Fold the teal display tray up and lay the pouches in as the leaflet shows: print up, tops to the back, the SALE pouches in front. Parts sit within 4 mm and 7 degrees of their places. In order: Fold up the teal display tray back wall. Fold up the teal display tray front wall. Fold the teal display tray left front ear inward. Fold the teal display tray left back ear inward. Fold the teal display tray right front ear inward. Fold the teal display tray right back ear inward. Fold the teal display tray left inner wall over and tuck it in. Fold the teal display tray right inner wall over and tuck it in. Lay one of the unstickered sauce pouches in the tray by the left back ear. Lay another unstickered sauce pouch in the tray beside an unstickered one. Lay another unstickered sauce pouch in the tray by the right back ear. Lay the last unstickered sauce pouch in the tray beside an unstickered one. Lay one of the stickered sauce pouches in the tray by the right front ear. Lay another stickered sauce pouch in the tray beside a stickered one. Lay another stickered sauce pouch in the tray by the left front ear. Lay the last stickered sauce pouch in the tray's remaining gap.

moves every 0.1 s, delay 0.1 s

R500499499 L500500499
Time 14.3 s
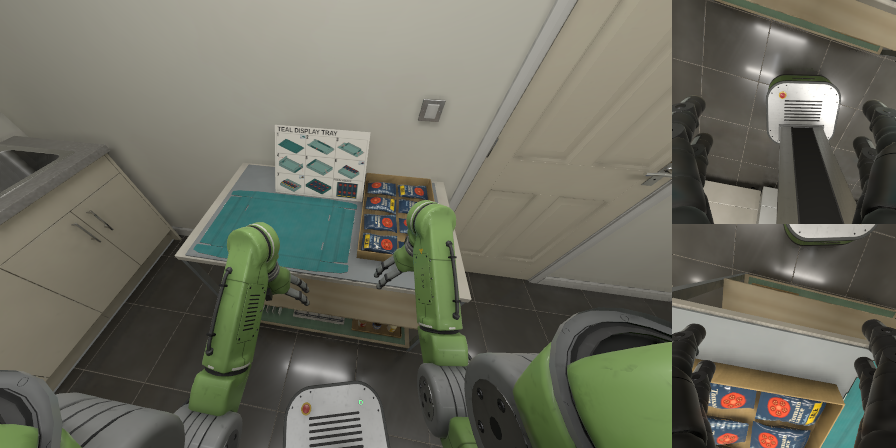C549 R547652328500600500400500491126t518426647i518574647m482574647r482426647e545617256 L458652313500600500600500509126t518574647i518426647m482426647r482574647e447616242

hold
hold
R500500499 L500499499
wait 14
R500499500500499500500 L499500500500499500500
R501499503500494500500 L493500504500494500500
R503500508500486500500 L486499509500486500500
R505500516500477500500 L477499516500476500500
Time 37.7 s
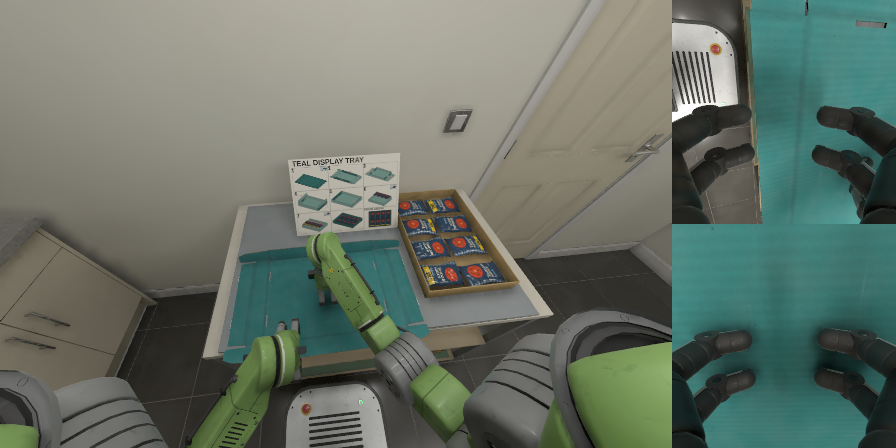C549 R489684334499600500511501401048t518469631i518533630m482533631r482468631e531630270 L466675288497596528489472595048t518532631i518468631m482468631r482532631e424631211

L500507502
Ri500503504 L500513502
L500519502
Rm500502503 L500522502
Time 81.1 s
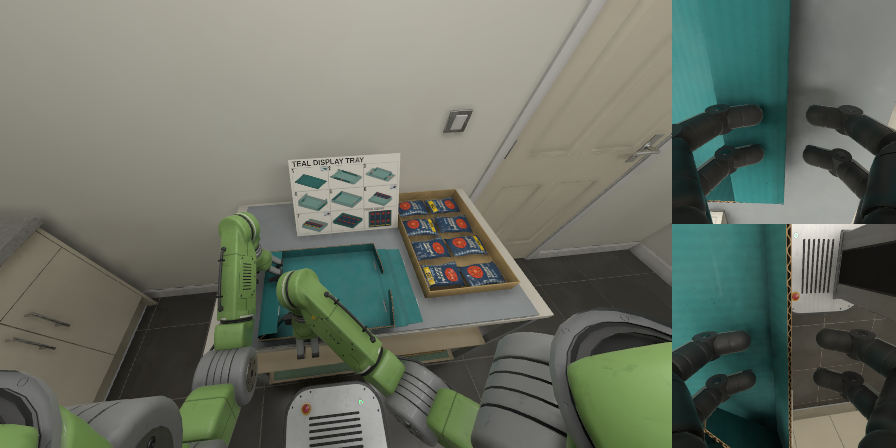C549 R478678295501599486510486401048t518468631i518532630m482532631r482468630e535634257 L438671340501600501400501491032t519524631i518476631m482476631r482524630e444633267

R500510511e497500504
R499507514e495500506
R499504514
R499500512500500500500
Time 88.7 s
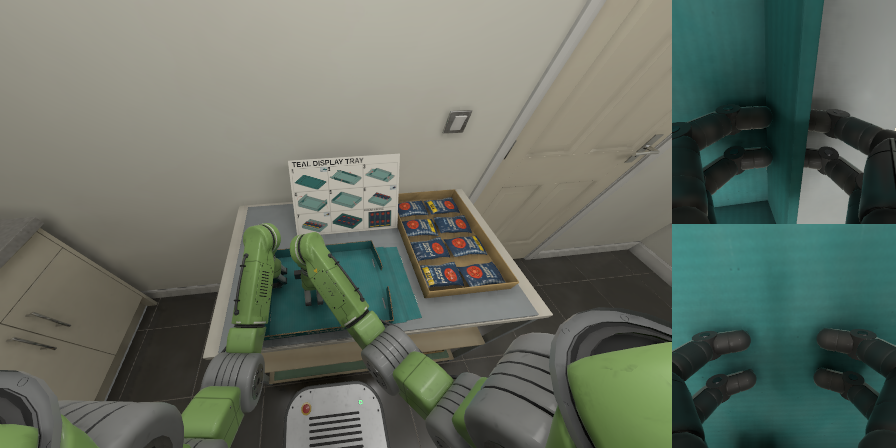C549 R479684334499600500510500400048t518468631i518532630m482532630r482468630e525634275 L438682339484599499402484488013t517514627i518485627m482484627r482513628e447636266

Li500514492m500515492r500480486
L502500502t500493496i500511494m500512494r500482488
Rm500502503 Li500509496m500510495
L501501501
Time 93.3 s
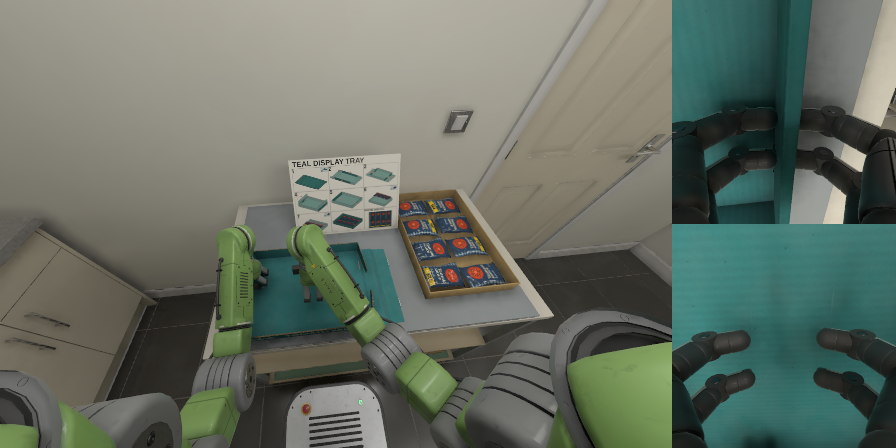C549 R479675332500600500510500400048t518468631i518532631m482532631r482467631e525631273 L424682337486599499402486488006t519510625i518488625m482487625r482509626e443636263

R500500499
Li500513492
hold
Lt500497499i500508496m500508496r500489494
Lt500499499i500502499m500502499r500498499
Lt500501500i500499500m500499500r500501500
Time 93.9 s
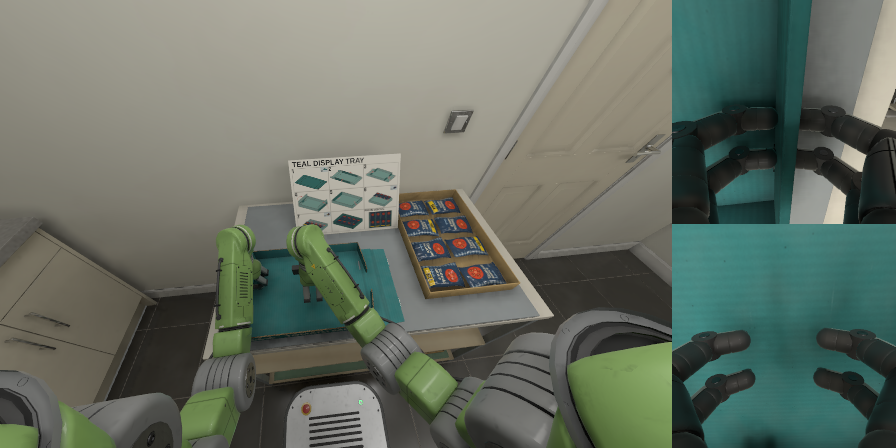C549 R479675332500600500510500400048t518468631i518532631m482532631r482467631e525631273 L424682337486599500402486488006t519510625i518488626m482488626r482509627e443636263

Lt500502500i500498500
Lt500502500i500498500m500498500r500502500
Lt500503500i500497500m500497500r500502500
Lr500503500
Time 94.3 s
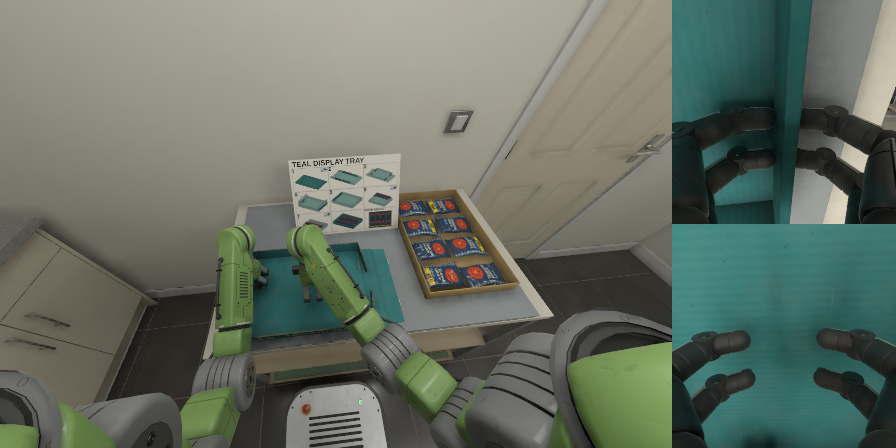C549 R479675332500600500510500400048t518468631i518532631m482532631r482467631e525631273 L424682337486599499402486488010t519513626i518486626m482486626r482511627e443636263

Li500499500m500499500
Lt500503502i500499502m500499502r500504502
Lt500504503i500497503m500498503r500505502
Lt500504504i500497504m500497504r500505503
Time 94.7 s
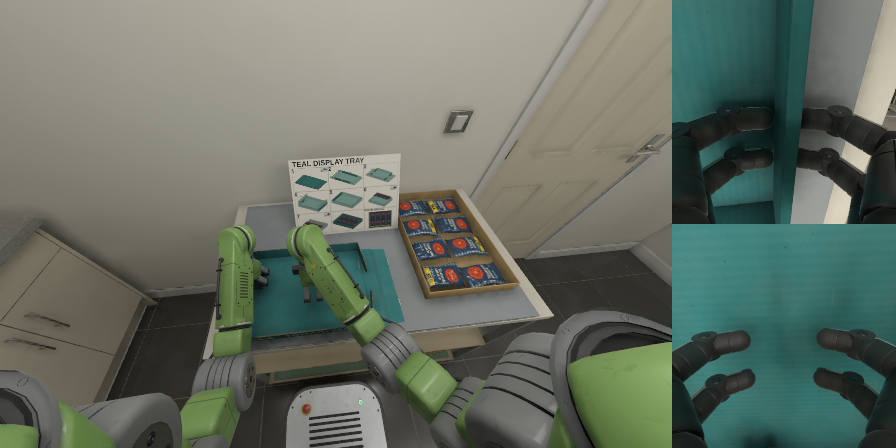C549 R479675332500600500510500400048t518468631i518532631m482532631r482467631e525631273 L424682337486599499402486488015t519515626i518484626m482484626r482514627e443636263

Li500497503
L500501498t500502502m500498502
L499506497r500501501
L498507496499499499500i500499500
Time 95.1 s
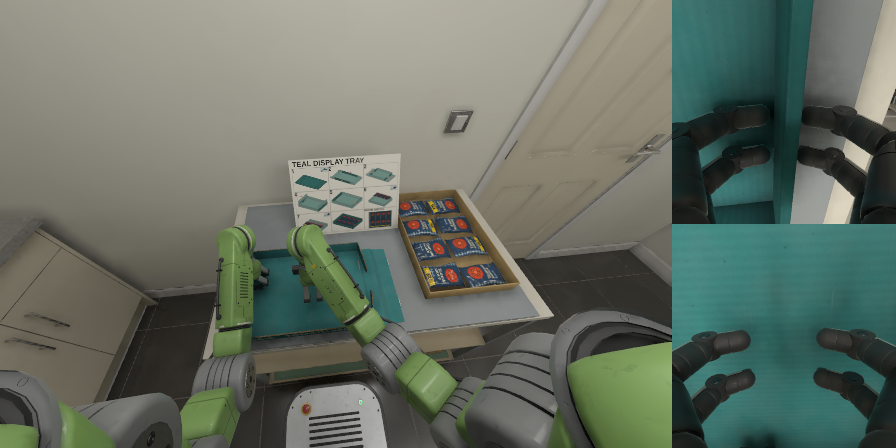C549 R479675332500600500510500400048t518468631i518532631m482532631r482467631e525631273 L424682337486599499402486488022t519519630i518481630m482481630r482519630e443636263

L498501498500499496500m500499500r500501500
L499496499501500494500
L500494499501501493500
L500494499501500494500
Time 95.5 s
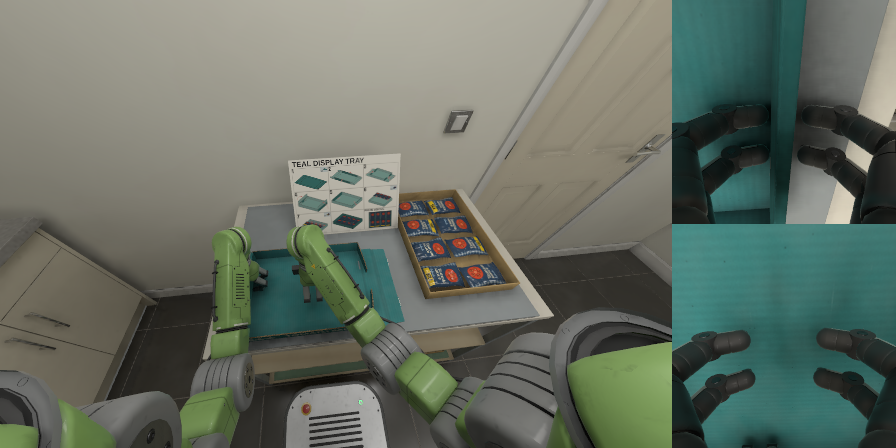C549 R479676332500600500510500400048t518468631i518532631m482532631r482467631e525631273 L423683337491600499401491488024t519520631i518480630m482480630r482520630e442636263

hold
hold
hold
hold
hold
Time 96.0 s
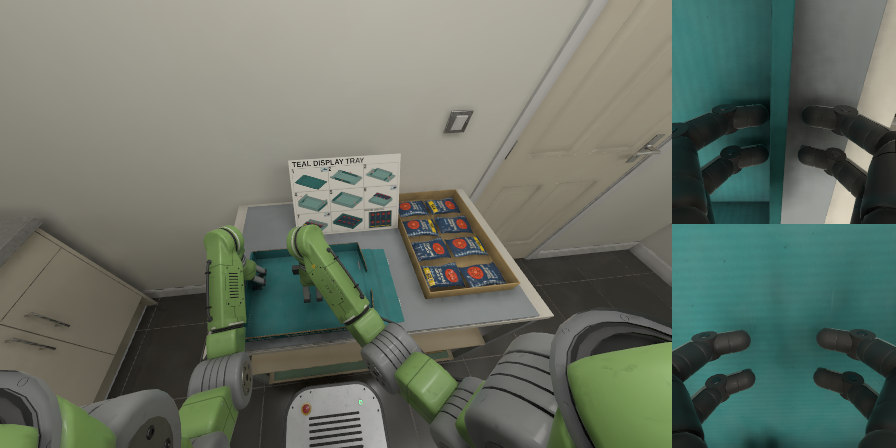C549 R479676332500600500510500400048t518468631i518532631m482532631r482467631e525631273 L423682337497600500401497488024t519520631i518480630m482480630r482520630e442636263

L501499498
hold
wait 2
R504493499t500504500i500496500m500495500r500505500 L502493500500501497500
R510485500i500495500 L503485502500501494500
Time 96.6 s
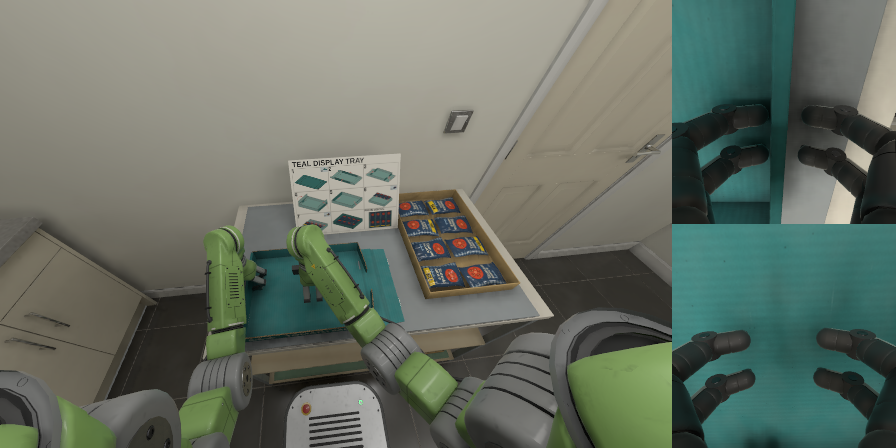C549 R479675332500600500510500400048t518468631i518532631m482532631r482467631e525631273 L423682336496600500401497488024t519520631i518480630m482480630r482520630e442636263

R524479502m500495500 L503475503501501489500
R539476504500499500500t500505500i500495500m500495500r500505500 L504469503502500485500
R550477506t500503500i500497499m500497499r500504499e510494497 L511473502502500486500e493482506
R557480507499501499500t500509497i500488495m500489495r500512495 L518482501501501490500
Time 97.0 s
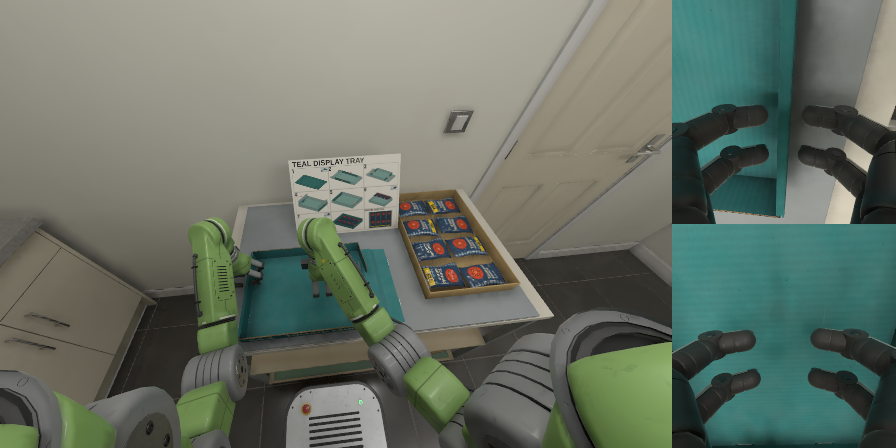C550 R489668333500600500510500401039t518472631i518527631m482527631r482473631e530628271 L425673338512599501401512489024t519520631i518480630m482480630r482520630e439632265

R560487508500504500500t500502500i500498500m500499500r500502500e510495498 L519496501500500495500e502494500
R561494508500507499500t500503498i500492497m500492497r500508497e510501498 L515508501e503502499
R561498509500510499500t500497502i500504503m500504503r500496503 L508513500
R557500509499513499500t500498501m500503502 L503513500
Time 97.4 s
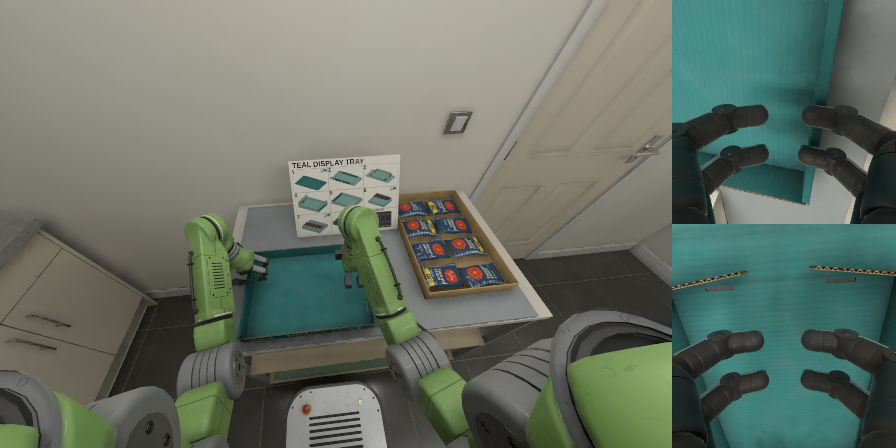C549 R513662337499600500505500400027t518478630i518521629m482521629r482479629e537628269 L432671339521598502403521489024t519520631i518480630m482480630r482520630e439630266

R546501509499520500500r500495502 L501512499
R534502510498528501500 L500513499
R524503512498534501500i500501500 Lt500502503r500502502
R517503512498537502500 L501508499499501500500t500503504r500503503
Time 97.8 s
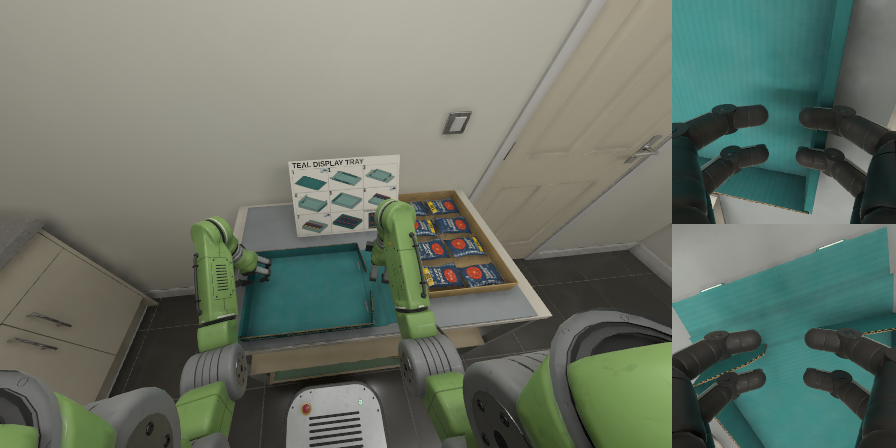C549 R533663342498600499476498403032t518476631i518524631m482524631r482476631e542628272 L432673340519598503403519489021t519518627i518480630m482480630r482518628e439631267

R514503512498539502500 L503500499499502502500t499504505r500504504
R514503511498539502500 L505492498499504505500t499505505r500504504
R513504510499539502500 L510488496500512507500t499504504r500503503
R512506507500539502500 L515487493501522507500t500501500r500501500
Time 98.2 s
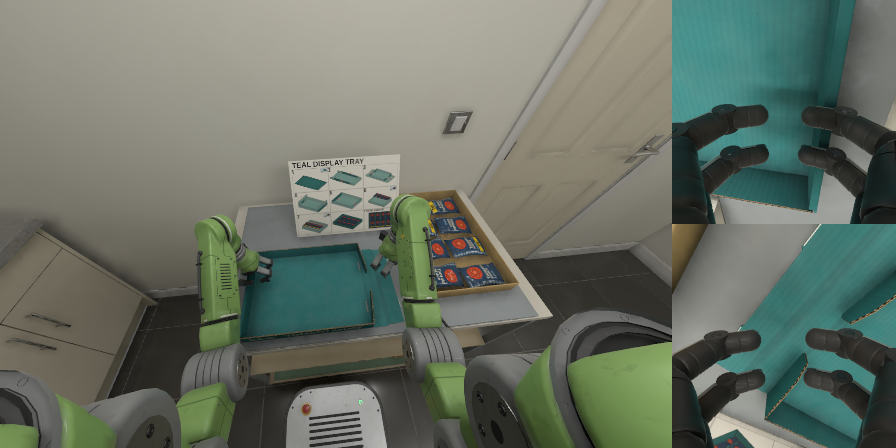C549 R540664346493600498427494431032t518476631i518524631m482524631r482476631e545628274 L433672339514599501401515491024t518521632i518480630m482480630r482521631e441630265

R510510505501539502500 L520491491502531506500t501498498r500499499
R508513505502539502500 L523496490502537506500
R507514506502539501500 L526499491501539505500
R506515506502539501500 L530501492501539504500
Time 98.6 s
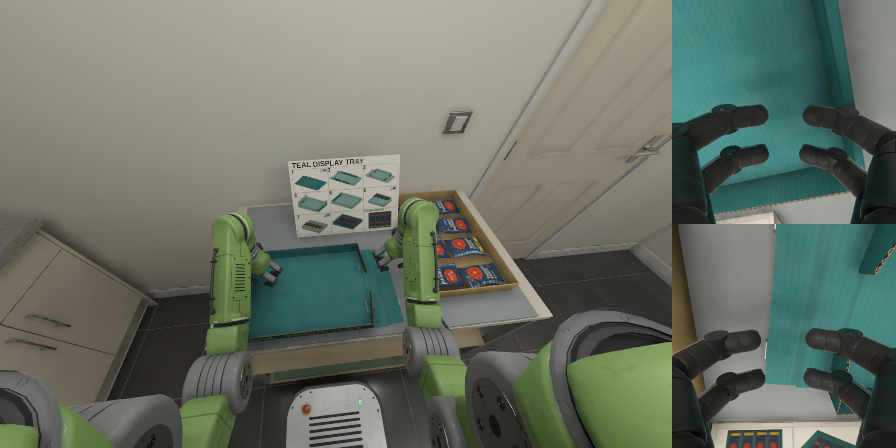C549 R544668349490599503402491483032t518476631i518524631m482524631r482476631e546636276 L440669336504600500406504533024t519521631i518480630m482480630r482521631e444627262

R506515506502539501500 L538503495501539502500
R506515505502538501500 L547505497500539501500
R505513505502534501500 L553506498500538500500
R504510504502528501500 L555506499500537499500
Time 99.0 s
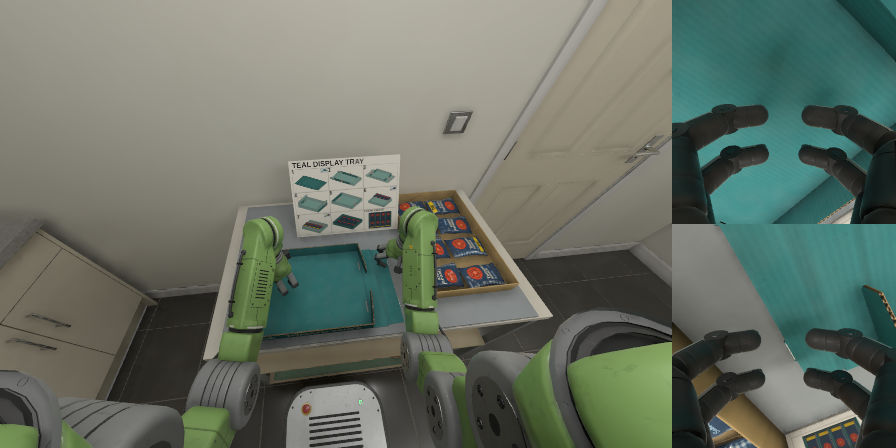C549 R547675352493599511408490538032t518476631i518524631m482524631r482476631e547643275 L457670333499600499440500580024t519520631i518480630m482480630r482521631e449626259

R502506501501518500500 L551511499500533499500
R501502500501508500500 L544515500500526499500
L530516500501515499500
L516514500
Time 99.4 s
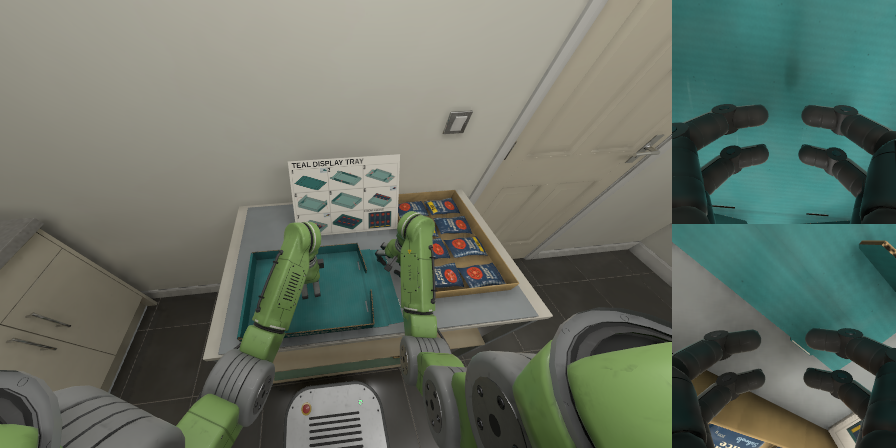C549 R548678354496599514423488562032t518476631i518524631m482524631r482476631e546645273 L478675333499600499484501599024t519520631i518480630m482480630r482520631e454626262

R499500498500500500500 L506509499
L501502499500500499500
R499499499 L499500499500500499500
hold
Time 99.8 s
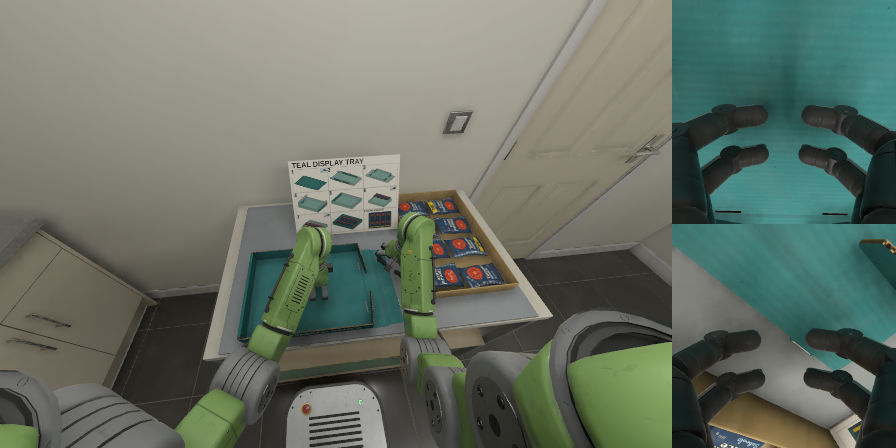C549 R548678354496599514423488562032t518476631i518524631m482524631r482476631e546645273 L483679333499600500489500599024t519520631i518480630m482480630r482520631e455628262

hold
L500499499
R500499498 L499499499
hold
L499499499
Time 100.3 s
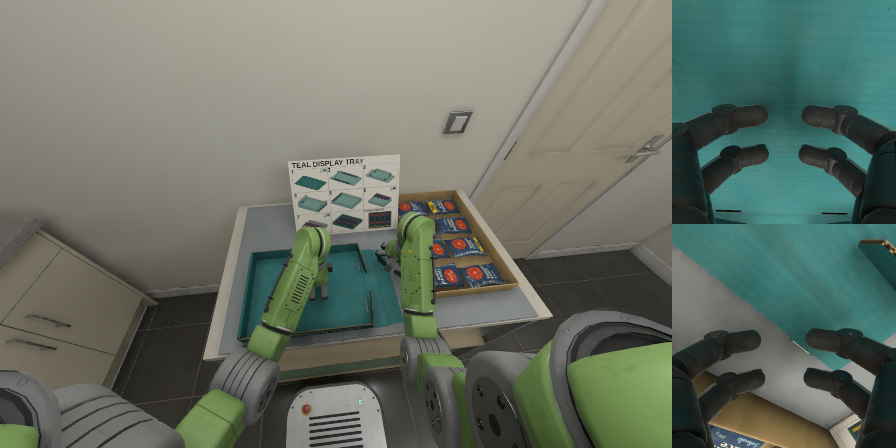C549 R548678354496599514423488562032t518476631i518524631m482524631r482476631e546645273 L482679334500600500489500599024t519520631i518480630m482480630r482520631e455628262

R500499499
hold
R500499499
Re500505503 L499502500e500505502
L499507500
L499513499500501500500
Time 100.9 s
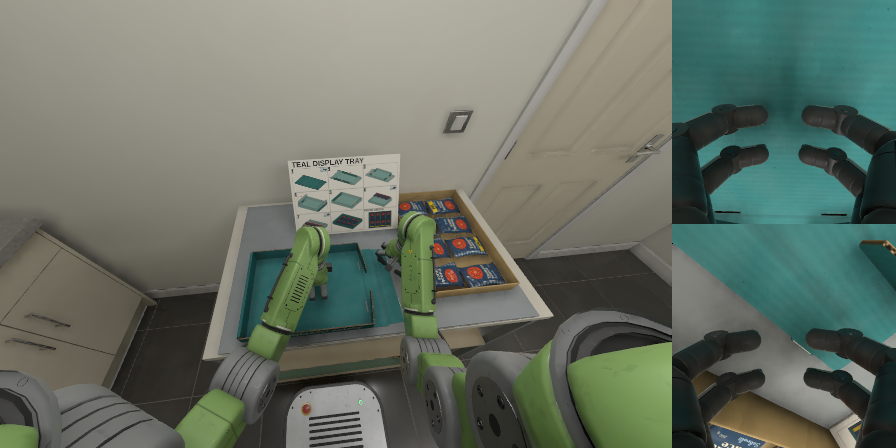C549 R548677354496599514423488562032t518476631i518524631m482524631r482476631e546644273 L482678334500600500489500599024t519520631i518480630m482480630r482520631e455627263

L500517500
R500501499 L499517500
R500503499 L500514499
R500508499500501500500 L499512498
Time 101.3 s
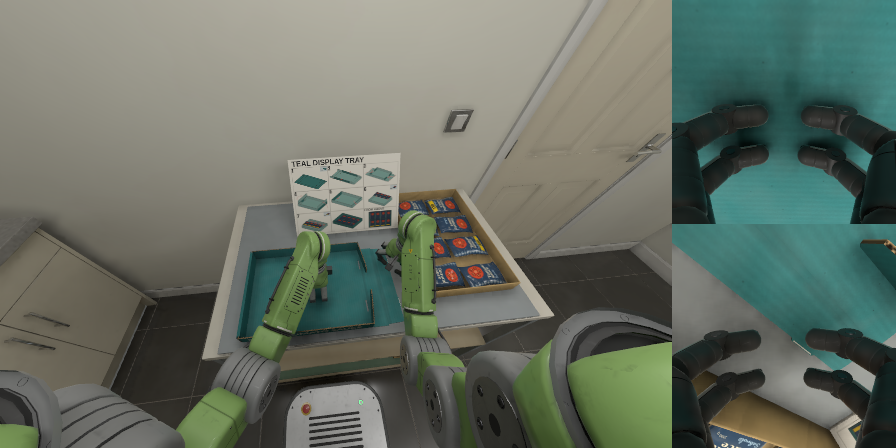C549 R548677354496599514423488562032t518476631i518524631m482524631r482476631e546645274 L482684334500600500490500599023t519519630i518480630m482480630r482519630e455630263

R500515499 L499512497i500500501m500500501
R499516500 Lr500500501
R499512500 L499512498t500499500i500503500m500503500r500497499
R497507500 Lt500497499i500506498m500506498r500493498
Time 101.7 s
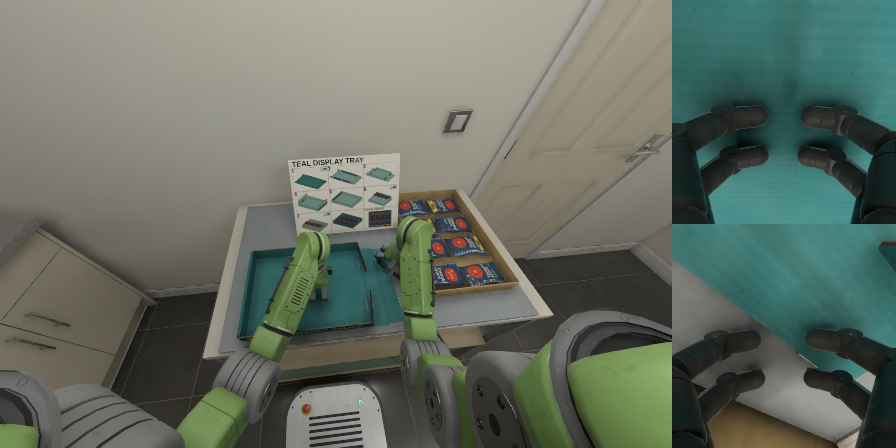C549 R548682354496599514423488563032t518476631i518524631m482524631r482476631e546646273 L482684336500600501490499599023t519519629i518480629m482480629r482519629e455631264

R495503500 L499512497t500495499i500508498m500509498r500492497
R494500500 Lm500507499
R495498499 Li500503501m500503501r500497501
R496496499500500501500 Lt500501503i500500502m500499502r500502502
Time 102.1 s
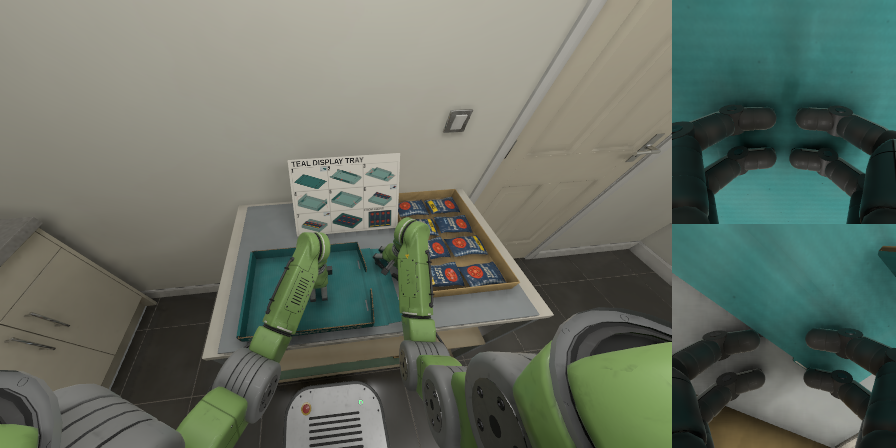C549 R546683354496599514423488563034t518475631i518524631m482524631r482476631e546646272 L482685335500600501490499599012t519515626i518487626m482487626r482512626e455631263

R497494499500501502500t500502500 Lt500502503i500497503m500497503r500504503
R500493499500501502500t500503499 Lt500503503i500496503m500496503r500505503
R504494499500500503500t500504499 Lt500504504i500495504m500495504
R506498500500500503500 Lr500506504
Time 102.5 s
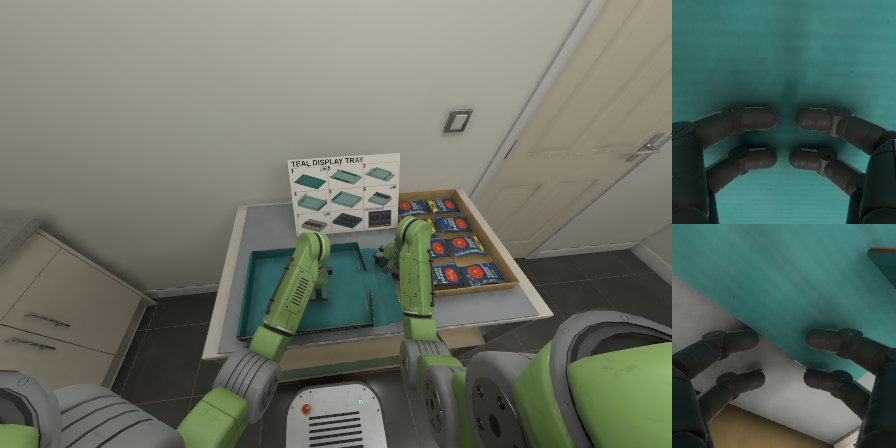C549 R546681354494599514424486563034t518475631i518524631m482524631r482476631e546646273 L482685335500600501490499599011t519515626i518487626m482487626r482512626e455631263

R505503500
R502505500499500501500t500499500 Li500494504m500494504r500506504
R501505500t500499500
R498503500 Lt500504504
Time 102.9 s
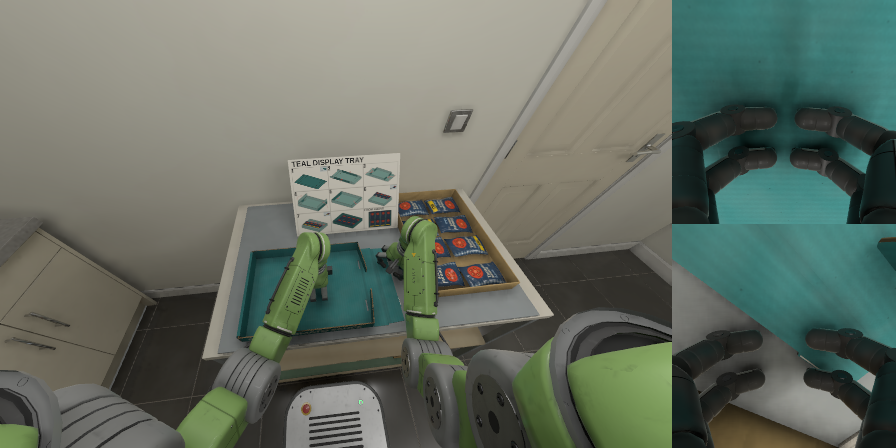C549 R548683354491599513424484563032t518477631i518524631m482524631r482476631e547646273 L482685335500600501490499599012t519515627i518487626m482487626r482513627e455631263

R494501499
R493500498 Lt500505504
R494500499 Li500494504
R496500499 Lm500494504
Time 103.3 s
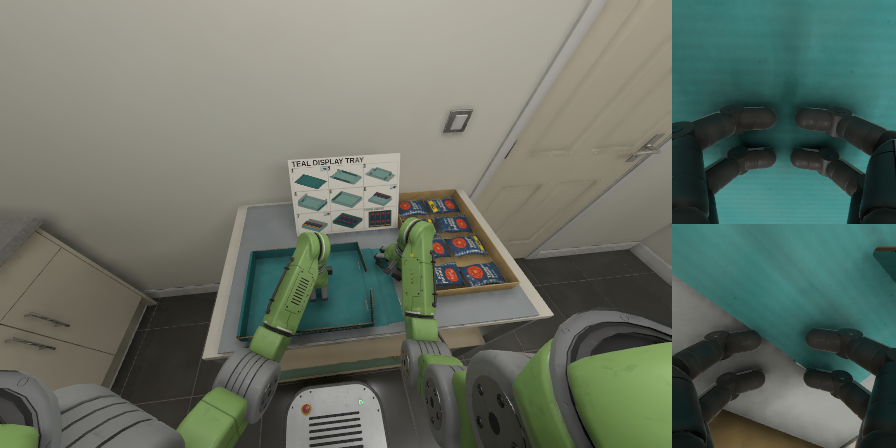C549 R546683354491599513424485563032t518476631i518524631m482524631r482476631e547646273 L482685335500600501490499599012t519515627i518487626m482487627r482513627e455631263

hold
Lr500506504
hold
Rt500502499
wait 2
R497498499500501501500t500503499 Lr500505503
R497495500
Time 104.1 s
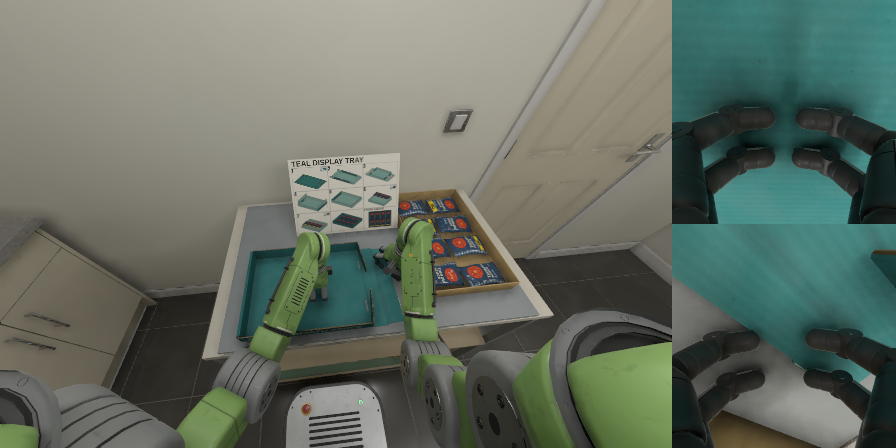C549 R546683354491599513424485563033t518475631i518524631m482524631r482476631e546646272 L482685335500600501490499599014t519516627i518486627m482486627r482515627e455631263

R497490499500500502500
R496487499
R494484499t501504499
R493482499
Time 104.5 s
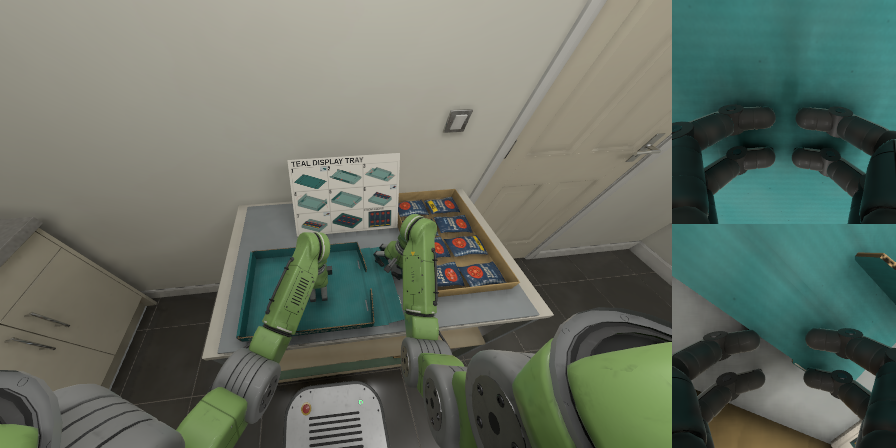C549 R545679353489598514424483563033t518475631i518524631m482524631r482476631e546645273 L482685335500600501490499599014t519516627i518486627m482486627r482515627e455631263

R490480499500501499500t501504498
R487479499500501497500t500504498
R483477498500500496500
R478477498500500495500
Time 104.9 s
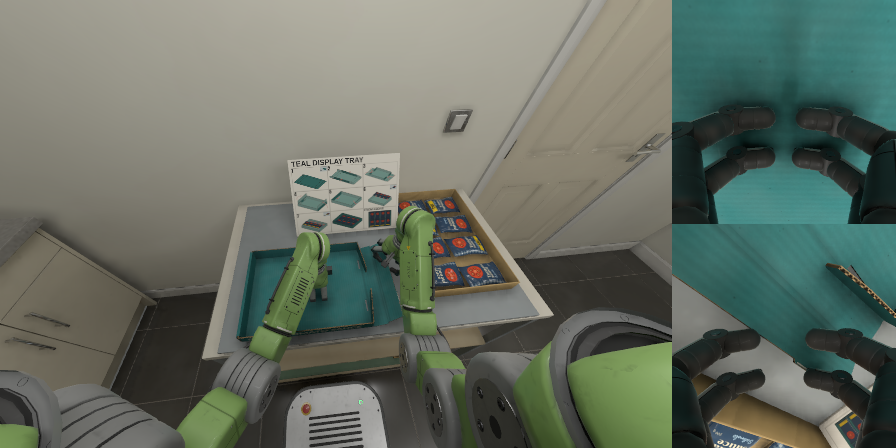C549 R542671353492599514424485563033t519475631i518524631m482524631r482476631e545644275 L482685335500600501490499599014t519516627i518486627m482486627r482515627e455631263

R473478497500501495500
R470481497500501496500
R468486497
R467491497500500499500t500504499
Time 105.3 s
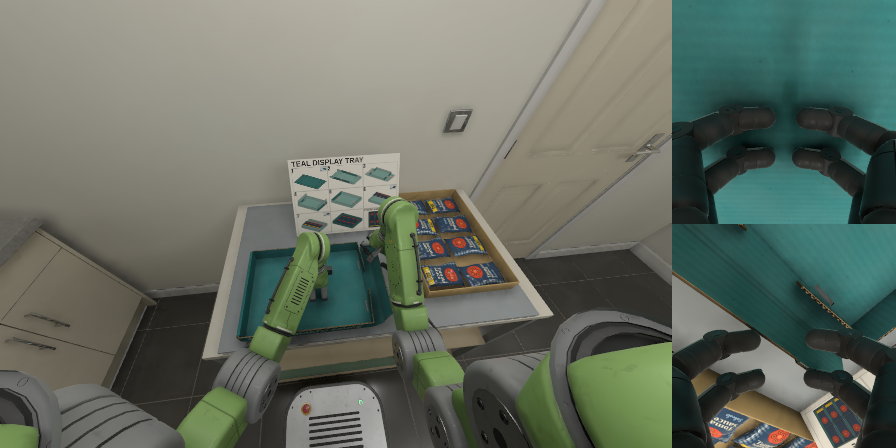C549 R532662352499599515423490563033t519476630i518524631m482524630r482476631e541639277 L482685336500600501490499599014t519516627i518486627m482486627r482515627e455631264

R467496496t500504499
R469501497
R476503497
R484503498
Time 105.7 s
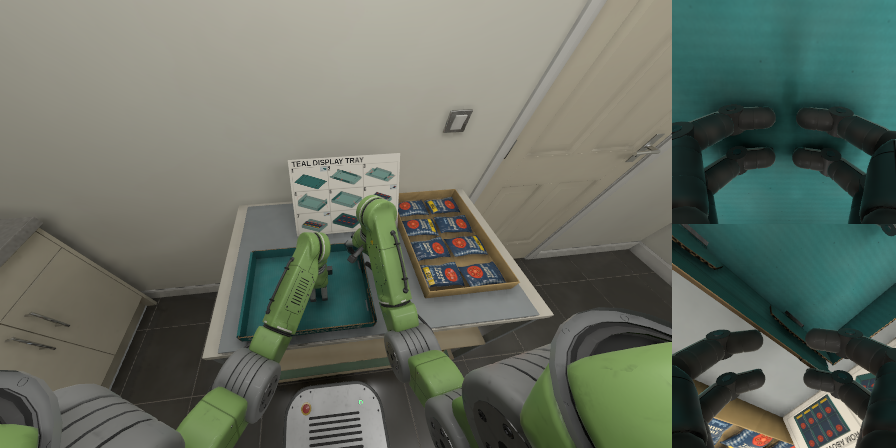C549 R520660351500599515423490563030t519478630i518524631m482524630r482476631e537636278 L482685336500600501490499599014t519516627i518486627m482486627r482515627e455631264

R491503499
Rt500501500
hold
Rt499501501
